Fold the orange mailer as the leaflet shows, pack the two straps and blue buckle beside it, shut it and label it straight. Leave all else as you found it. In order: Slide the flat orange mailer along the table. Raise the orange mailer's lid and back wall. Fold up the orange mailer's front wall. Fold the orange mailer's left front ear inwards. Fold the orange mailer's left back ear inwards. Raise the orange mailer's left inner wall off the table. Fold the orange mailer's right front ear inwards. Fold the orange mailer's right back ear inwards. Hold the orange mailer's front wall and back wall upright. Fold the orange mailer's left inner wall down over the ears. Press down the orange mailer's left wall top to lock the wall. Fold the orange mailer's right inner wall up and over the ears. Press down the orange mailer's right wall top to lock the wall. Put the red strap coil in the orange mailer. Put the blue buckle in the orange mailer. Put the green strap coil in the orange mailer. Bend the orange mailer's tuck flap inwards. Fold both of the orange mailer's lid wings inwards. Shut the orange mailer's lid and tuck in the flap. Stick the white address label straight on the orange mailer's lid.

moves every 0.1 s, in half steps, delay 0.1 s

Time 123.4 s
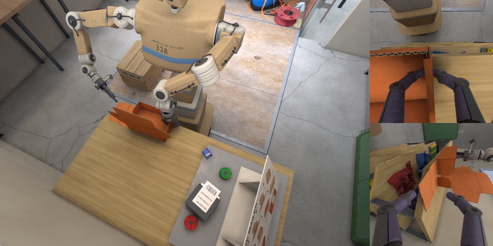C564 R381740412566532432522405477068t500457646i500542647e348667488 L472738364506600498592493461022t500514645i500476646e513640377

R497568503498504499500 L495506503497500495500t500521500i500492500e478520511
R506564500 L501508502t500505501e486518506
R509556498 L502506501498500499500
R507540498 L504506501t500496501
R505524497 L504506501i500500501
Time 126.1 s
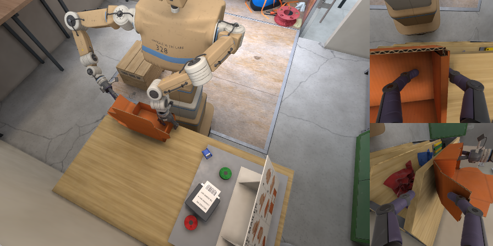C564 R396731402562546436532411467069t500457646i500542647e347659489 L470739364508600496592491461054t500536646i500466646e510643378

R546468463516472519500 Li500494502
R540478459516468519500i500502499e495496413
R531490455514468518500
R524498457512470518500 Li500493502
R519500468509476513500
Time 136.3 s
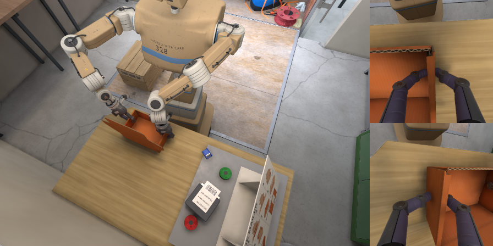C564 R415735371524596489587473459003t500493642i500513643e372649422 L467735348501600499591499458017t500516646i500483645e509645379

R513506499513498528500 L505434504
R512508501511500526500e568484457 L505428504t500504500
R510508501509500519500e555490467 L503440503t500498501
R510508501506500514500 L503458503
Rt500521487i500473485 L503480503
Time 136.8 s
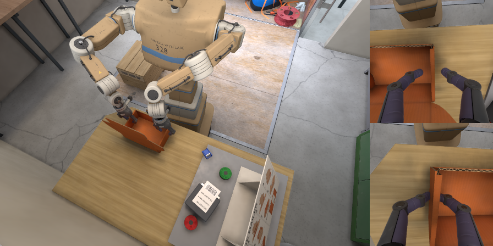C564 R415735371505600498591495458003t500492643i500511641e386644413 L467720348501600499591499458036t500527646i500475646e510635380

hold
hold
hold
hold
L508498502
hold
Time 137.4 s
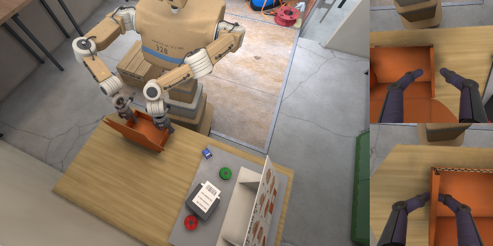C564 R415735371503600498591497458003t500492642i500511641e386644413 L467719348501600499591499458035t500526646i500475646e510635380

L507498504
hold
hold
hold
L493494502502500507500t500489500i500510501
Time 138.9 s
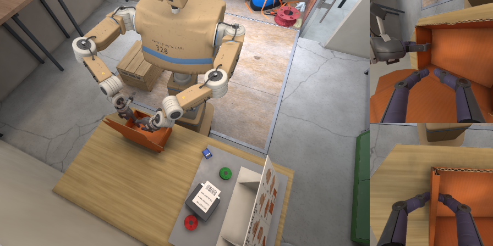C564 R415735371503600498591497458003t500492642i500511641e386644413 L433714351430568522564574479009t500513646i500487646e528654369

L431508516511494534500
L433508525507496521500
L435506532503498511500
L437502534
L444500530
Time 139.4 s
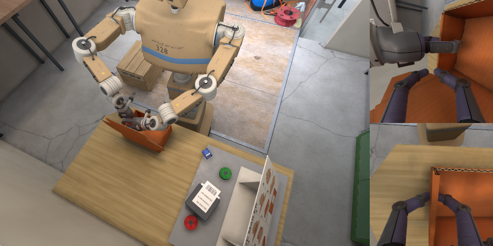C564 R415735371503600498591497458003t500492642i500511641e386644413 L413716357419553524551585485010t500513646i500487646e515664376

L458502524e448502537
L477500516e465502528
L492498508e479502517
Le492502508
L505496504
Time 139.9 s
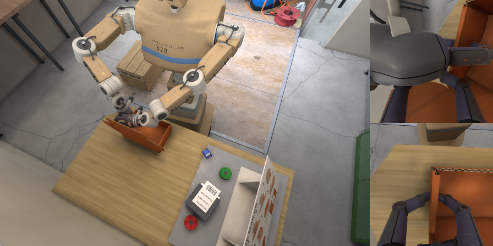C564 R415735371503600498591497458003t500492642i500511641e387644413 L406716360418553524551585485010t500513646i500487646e507664382

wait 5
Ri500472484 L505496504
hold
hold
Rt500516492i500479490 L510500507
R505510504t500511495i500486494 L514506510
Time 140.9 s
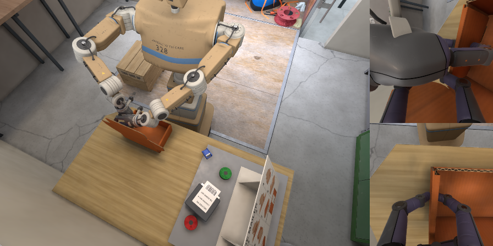C564 R415735371503600498591497458003t500492642i500511641e387644413 L406716360418553523551585485010t500513646i500487646e509664380

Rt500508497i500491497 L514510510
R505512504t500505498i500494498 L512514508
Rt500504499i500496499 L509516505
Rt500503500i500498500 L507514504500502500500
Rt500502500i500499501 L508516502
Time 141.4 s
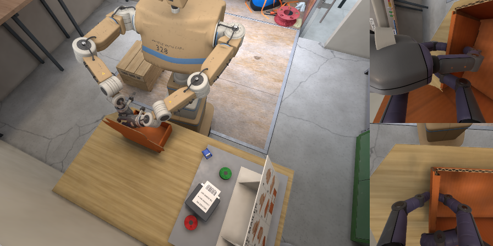C564 R415736371503600498591497458005t500491643i500512642e386645413 L408720361418553523551585485006t500510645i500487646e511666379

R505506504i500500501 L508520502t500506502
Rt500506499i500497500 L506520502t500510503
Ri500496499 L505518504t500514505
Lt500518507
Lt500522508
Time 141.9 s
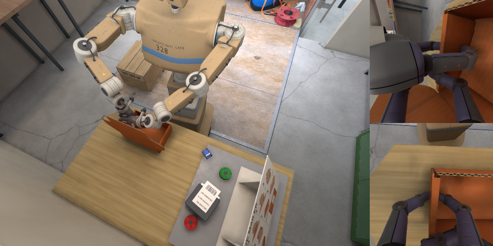C564 R415737371503600498591497458005t500491644i500513643e386645413 L409722361418553524550585485000t500501640i500487646e510667381

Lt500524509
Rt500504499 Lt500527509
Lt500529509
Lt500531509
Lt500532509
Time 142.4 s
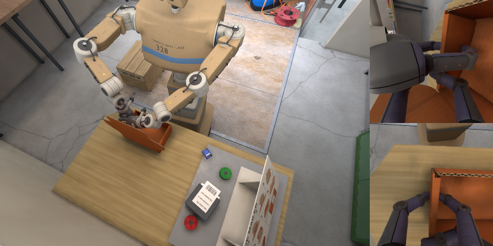C564 R415737371503600498591497458006t500491645i500513643e387645413 L409722361418553524550585484001t500504642i500487646e510667381

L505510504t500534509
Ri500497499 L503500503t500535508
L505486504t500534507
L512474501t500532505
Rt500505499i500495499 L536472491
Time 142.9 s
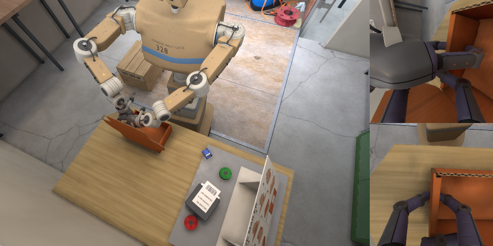C564 R415738371503600498591497458005t500491645i500514643e387645413 L409717361419553524551585485021t500524649i500487646e512664378

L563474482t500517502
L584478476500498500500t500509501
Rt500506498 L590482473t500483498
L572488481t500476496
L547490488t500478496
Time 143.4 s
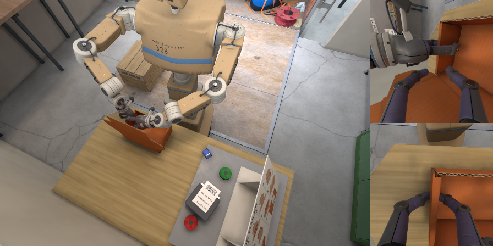C564 R416737371503600498591497458005t500491645i500513644e386645413 L426713355418553522551585485028t500531650i500487646e534662368

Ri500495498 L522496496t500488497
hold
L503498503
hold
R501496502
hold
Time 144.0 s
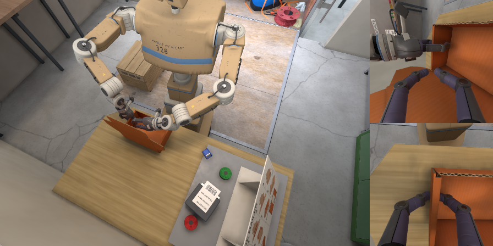C564 R416737371503600498591497458005t500492645i500514644e386645413 L430712353418553523551585485011t500514646i500487646e536662367

Rt500506498i500493498
hold
Rt500505498i500494498 Lt500504500i500496500
Rt500502499i500497499 L513498499496500493500t500516500i500484500
R504498501t500499500i500501500 L528498495488500482500t500519500i500481500
R504496501t500497500i500503500 L544498490481500472500
R502492501t500495500i500505500 L558498485475502462500
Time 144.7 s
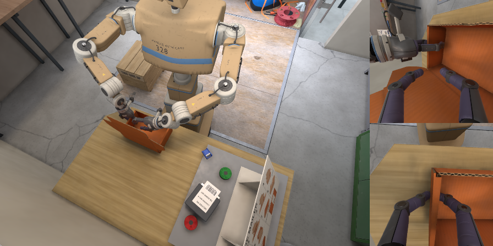C564 R416737371503600498591497458008t500490646i500515644e386645413 L436713352426564518561577479044t500531646i500471647e538656366

R499476498501500504500t500480500i500517501 L567498483473502455500
R497462495504500507500t500477500i500519502 L567500483473502455500
R496454493504500509500t500482500i500513502 L569500484472502453500
R494450492504500509500e540458490 L567502483472502453500
R494448492506500510500e548454491 L565502483474502453500
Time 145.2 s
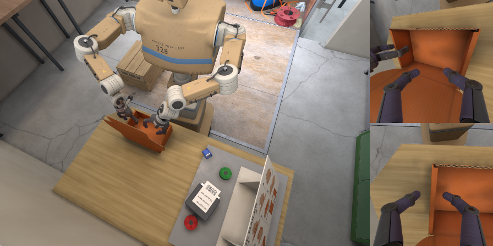C564 R414727368497600501591503458049t500467646i500533646e392637412 L455714346460591499585537462049t500533646i500467646e533638368

R494448490506500510500e550458493 L564502485476504452500
R484456498504500507500e532466498 L560504486477502454500
R473464507502500507500e507476506 L551506487479498457500
R472482513 L536510491484496467500
R475498514 L522514496489496480500
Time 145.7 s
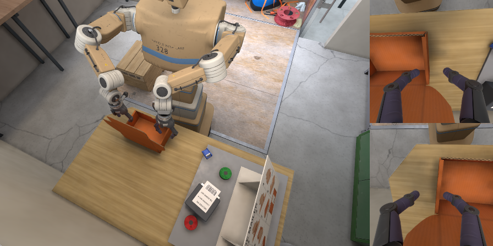C564 R409718368490599504590510458050t500467646i500533647e396629412 L470717341497598481591495459049t500533646i500467646e520632375

R485510510 L513518497494498490500
R496516507 L508520500
R501518504 L506520502
R501518502 L503518503
R499518502 L503518503i500499501
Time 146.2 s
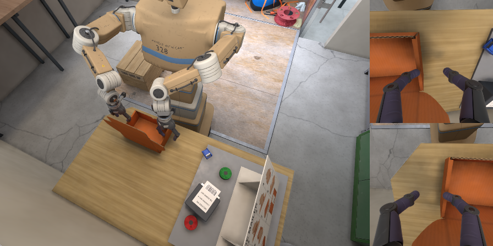C564 R407721369491600504590510458048t500467646i500532645e394631413 L472721340500598478591491460048t500533646i500468645e518635375

R499518502i500502501 L505520504
R497506503i500503502 L506508502i500497503
R499486502i500506503 L506492502
R501468502i500506503 L506472502i500496504
R505454504 L503456503i500497502
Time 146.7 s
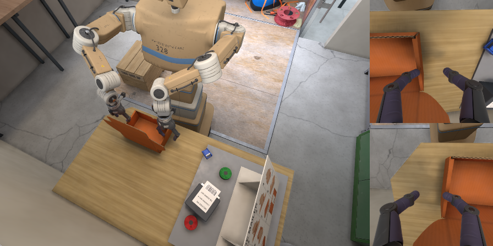C564 R407719368491599504590510458051t500467646i500534647e394630413 L472719340501598479591491460051t500533646i500466647e519633375

R504464507i500499500 L504464507i500501500
R503484505 Li500502499
L501496502
R499498502 Li500501499
Rt500496500i500503500
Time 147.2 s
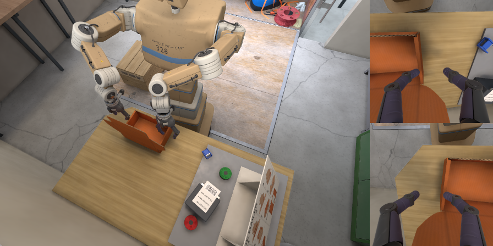C564 R407715369490599504590510458050t500467646i500533647e394627414 L472715340501598478591490460050t500533646i500467647e519631376

R496496513498504499500t500485500i500515500e492492506
R490496528498508499500t500483500i500518500e479482517
R479494554496514501500 Le495496505
R466494578494520500500t500494500
R458492592492524500500
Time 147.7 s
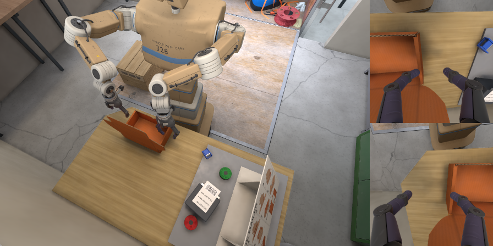C564 R400714382491600501584508447085t500449646i500551647e383623421 L472715340501598478591490460049t500533646i500467647e518630377

R455492602492528500500
R455492602492528498500 L503498503
R455492604492528498500e428500586
R458492598494526498500e440500587
R460492591494524498500e453498589
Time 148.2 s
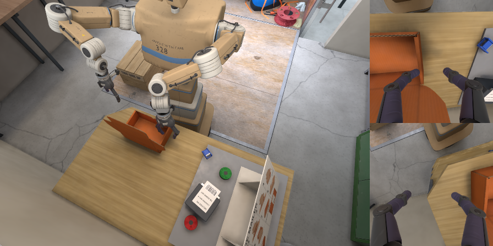C564 R387712409492599494568501426085t500449646i500551647e360623445 L472715340501598478591490460049t500533646i500467647e519630377

R471494569496518499500e471498569
R484494543500512500500
R494496523502508501500
hold
R501496502
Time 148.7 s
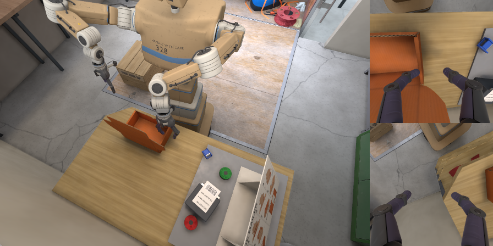C564 R384712417492599493561500421085t500449646i500551647e355623456 L472715340501598479591490460049t500533646i500467647e519630377

hold
hold
hold
B500501502
B501505509
B503511521
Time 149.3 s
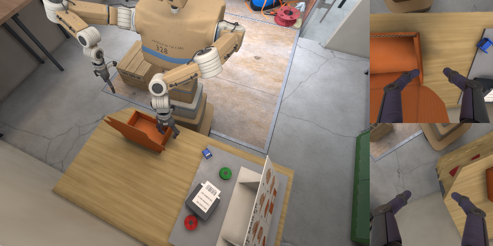C564 R385712414492599493563500422085t500449646i500551647e356623454 L475715340502598478592490462049t500533646i500467647e520630377

B504518534
B504524545
B505530555
B506534562
B506537568
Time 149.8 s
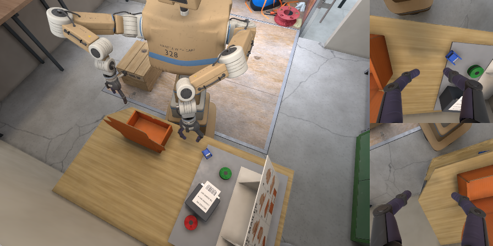C564 R408712392493599492575500434085t500449646i500551647e373622425 L510715333505598479597490478049t500533646i500467647e549630378

B506540574
B507540575
B507539573
B506539573
B505536566
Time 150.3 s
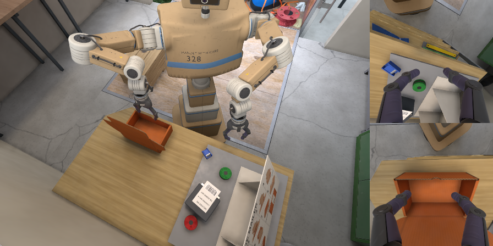C564 R457712362495599491592500460085t500449646i500551647e409623386 L571715338511598482599490509049t500533646i500467647e591630390

B505532559
B505527550
B504522540
B503516529
B502508516
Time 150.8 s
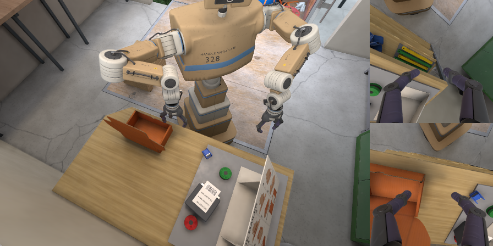C564 R483712354497599490597501475085t500449646i500551647e436623368 L600715347514598484597490524049t500533646i500467647e615630404

B502503508
B507502513
B514504528
B521507543
B527509554
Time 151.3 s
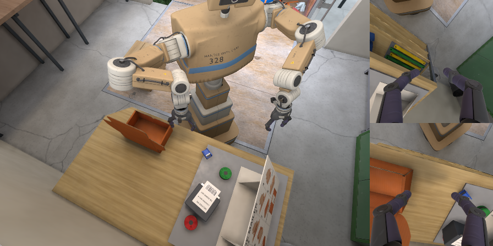C564 R496712345498599490599500483085t500449646i500551647e450623354 L613715349516598485594490532049t500533646i500467647e623630407

B531511563
B533512567
B533512567
B531511564
B527510557
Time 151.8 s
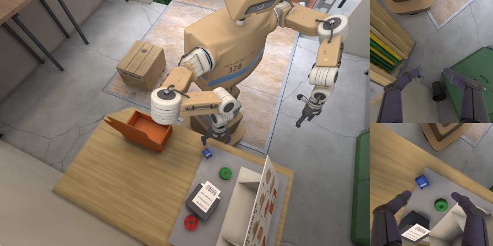C564 R538712325500599490600500508085t500449646i500551647e490622322 L651715357519598489583490555049t500533646i500467647e646630416

B523508546
B516505531
B507502515
hold
hold
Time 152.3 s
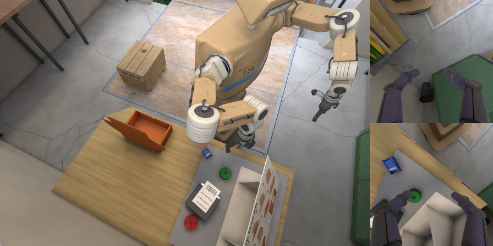C564 R556712320502599490598500519085t500449646i500551647e508623312 L665715364520598491577490563049t500533646i500467647e654629422

hold
hold
hold
hold
hold
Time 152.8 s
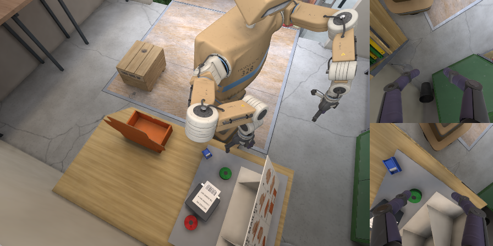C564 R556712320502599490598500518085t500449646i500551647e508623312 L665715364520598491577490563049t500533646i500467647e654630421

hold
hold
R491498489498504499500
R481498470498510501500
R466500445496516501500
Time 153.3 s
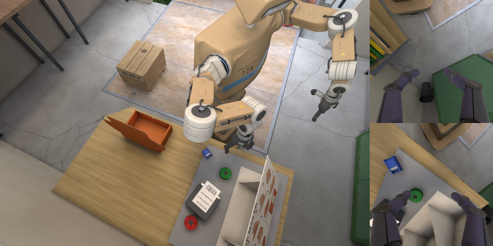C564 R554712316501599489599501515086t500449646i500551647e505624312 L665715364520598491577490563049t500533646i500467647e653630421

R451500422494522500500
R444500410492526500500
R440502402491530502500e457524505
R439502400489530501500e469520506
R440500402489528501500e476520504
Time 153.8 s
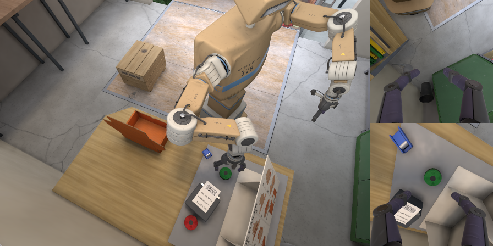C564 R539713291498599483600501490086t500449646i500551647e491632314 L664715363520598491577490563049t500533646i500467647e654630422

R434500401489530501500e485518502
R431498404489530501500
R427498411491530504500
R422498414491532504500
R420496413491534504500
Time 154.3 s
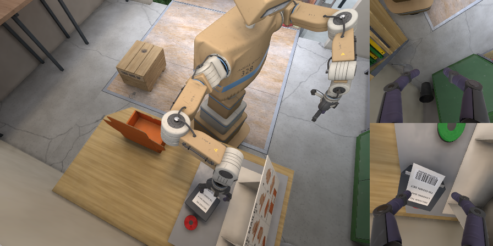C564 R519714264491597479592500462086t500449646i500551647e488636314 L665715363520598491577490563049t500533646i500467647e654630422

R420496415493532504500
R426502423493530504500
R440510438491524504500
R460522458493516502500
R479534480498510501500e529534485
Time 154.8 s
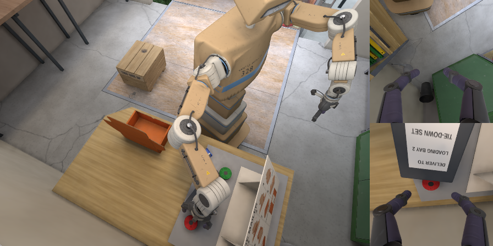C564 R501718245483596478580500440086t500449646i500551647e497638310 L665715363520598491577490563049t500533646i500467647e654630422

R491532493498504499500
R498522501
R501508502
R501500504500500500500
hold
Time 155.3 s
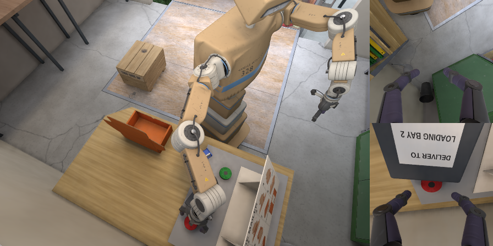C564 R500724243483596478579500439086t500449646i500551647e498643309 L665715364520598491577490563049t500533646i500467647e654630422

hold
hold
hold
R500494506
hold
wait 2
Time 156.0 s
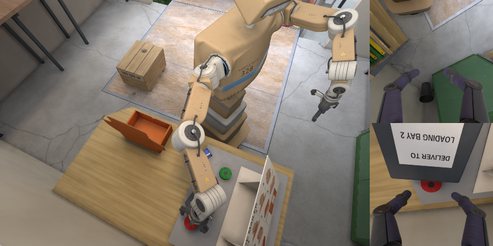C564 R500723243483596478579500439086t500449646i500551647e498643309 L665715363520598491577490563049t500533646i500467647e654630422

R497512503t500506500i500496500
R496530501501500498500
R497540497
R499544498502500499500i500496500
R498538501i500496500
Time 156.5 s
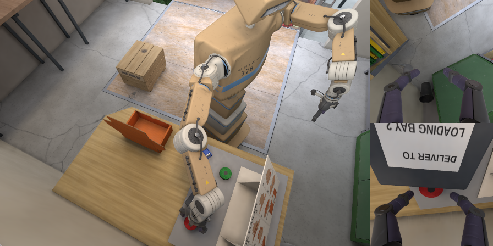C564 R499732242484597480579500439076t500455646i500547647e502648308 L664715363520598491577490563049t500533646i500467647e654630422

R499528504t500495500i500496500
R499514504i500496500
Rt500496500i500495500
hold
Ri500495500
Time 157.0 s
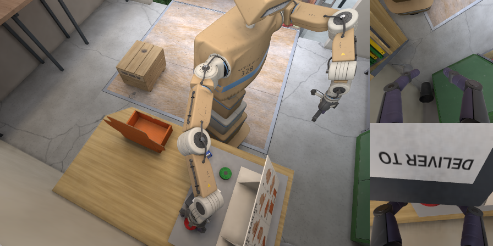C564 R499737242484597480579500439074t500450646i500541647e503650307 L665715363520598491577490563049t500533646i500467647e654630422

Ri500495500
Ri500495500
Ri500495500
Ri500495500
Ri500495500
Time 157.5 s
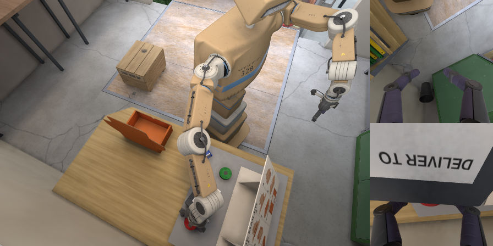C564 R499737242484597480579500439068t500450646i500534647e503650307 L665715363520598491577490563049t500533646i500467647e654630422

Ri500494500
Ri500494500
Rt500504500i500497499
Rt500508500i500493498
Rt500512499i500488496
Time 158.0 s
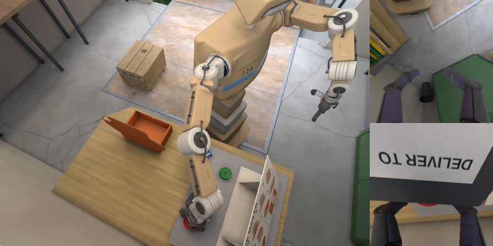C564 R499737242484597480579500439059t500453646i500529647e503650307 L665715363520598491577490563049t500533646i500467647e654630422

Rt500513499i500483496
Rt500511499i500485496
Rt500512499i500483496
Rt500513499 Lt500503500i500497500
R500490506i500484496 Lt500507500i500493500
R500482506
R500464506
